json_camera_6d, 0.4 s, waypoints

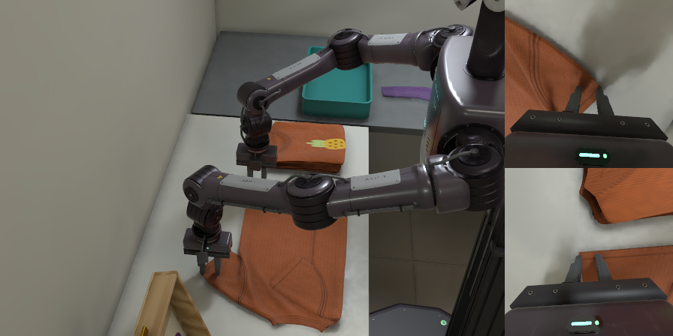R 14 37 1819, 1 75 66, 99 9 -12, 25. L -106 253 1575, 1 75 66, -99 -8 11, 27. Base. Camera 1245, -1 -75 -66
{"right": {"position": [0.014, 0.037, 1.819], "rotation": [0.144, -0.656, 0.741, 0.989, 0.086, -0.117], "gripper": 0.025}, "left": {"position": [-0.106, 0.253, 1.575], "rotation": [-0.140, 0.657, -0.741, -0.990, -0.083, 0.114], "gripper": 0.027}, "base": [0.000, 0.000, 0.000]}

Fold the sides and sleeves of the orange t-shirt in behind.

{"right": {"position": [0.015, 0.039, 1.821], "rotation": [0.144, -0.656, 0.741, 0.989, 0.086, -0.117], "gripper": 0.025}, "left": {"position": [-0.105, 0.256, 1.577], "rotation": [-0.140, 0.657, -0.741, -0.990, -0.082, 0.114], "gripper": 0.030}, "base": [0.000, 0.000, 0.000]}
